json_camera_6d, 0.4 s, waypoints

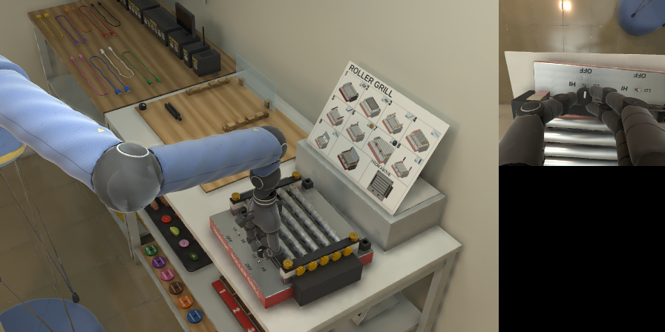R 39 226 1572, 0 78 63, -49 -55 68, 16, tips 0 -19 176, 15 21 178, -15 19 177. Base. Camera 2160, 0 -78 -63
{"arm": {"position": [0.039, 0.226, 1.572], "rotation": [-0.870, 0.312, -0.382, -0.493, -0.548, 0.676], "gripper": 0.016, "thumb": [0.000, -0.019, 0.176], "index": [0.015, 0.021, 0.178], "middle": [-0.015, 0.019, 0.177]}, "base": [0.000, 0.000, 0.000]}

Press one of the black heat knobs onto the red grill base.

{"arm": {"position": [0.030, 0.242, 1.581], "rotation": [-0.874, 0.310, -0.374, -0.486, -0.557, 0.674], "gripper": 0.002, "thumb": [0.000, 0.001, 0.167], "index": [0.015, 0.003, 0.170], "middle": [-0.015, 0.005, 0.172]}, "base": [0.000, 0.000, 0.000]}
